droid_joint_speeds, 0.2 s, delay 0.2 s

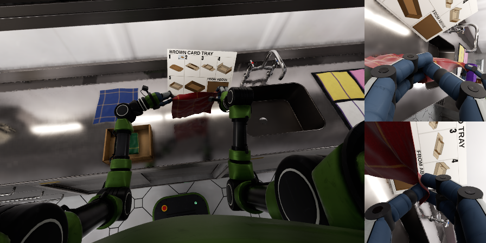R joints 9 0 119 7 -97 2, 601 -277 269, 88 -6 -48, 46 -17 87, 0, tips 0 -5 146, 12 4 147, -12 3 148. L joints -6 6 93 94 -62 80, 604 -28 269, 47 -72 -52, 0 -58 81, 0, tips 0 5 146, 12 0 146, -12 -5 148. Torso joints 840. Base. Camera 101 -11 928, 48 -7 -88, -15 -99 0

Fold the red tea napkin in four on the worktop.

[-0.07, -0.37, 0.18, -0.03, 0.02, 0.08, 1.00, 0.000, 0.000, 0.000, 0.000, 0.000, 0.000, 0.000, 0.000, 0.000, 0.05, -0.39, 0.21, 0.02, -0.08, -0.19, 1.00, 0.000, 0.000, 0.000, 0.000, 0.000, 0.000, 0.000, 0.000, 0.000, 0.000, 0.000, 0.000, 0.00]
